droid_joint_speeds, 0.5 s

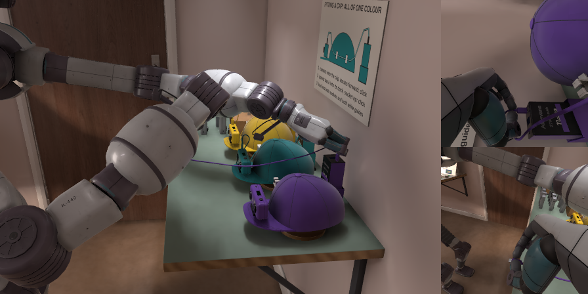R joints 84 43 -40 102 111 -101 -24, 594 -155 166, -43 0 -90, -1 100 0, 0, tips 25 43 134, 27 70 136, 9 56 78. L joints 109 5 -77 52 46 -24 -27, 1084 -169 171, 82 6 -57, -23 95 -22, 0, tips 24 -47 132, 28 -69 134, 9 -54 86. Torso joints 403. Base. Camera 669 -1065 573, 9 92 -39, 100 -9 0

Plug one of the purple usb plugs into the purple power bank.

[0.00, 0.00, 0.00, 0.00, 0.00, 0.00, 0.00, 1.00, 0.000, 0.000, 0.000, 0.000, 0.000, 0.000, 0.000, 0.000, 0.000, 0.00, 0.00, 0.00, 0.00, 0.00, 0.00, 0.00, 0.91, -0.002, 0.007, 0.000, -0.006, -0.013, 0.001, -0.002, -0.001, 0.009, 0.001, 0.000, 0.000, 0.000]
